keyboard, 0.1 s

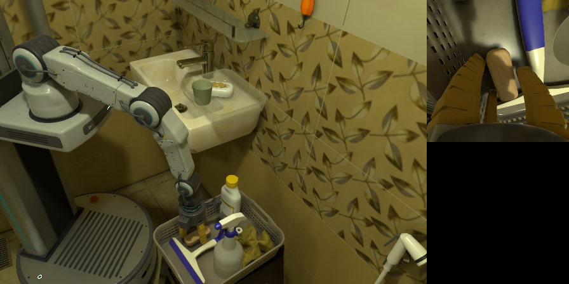R -41 984 706, 9 100 -3, 57 -8 -82, 62. Camera 1507, 1 63 78, 100 -2 0

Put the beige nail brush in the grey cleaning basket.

> r9 s1 x1
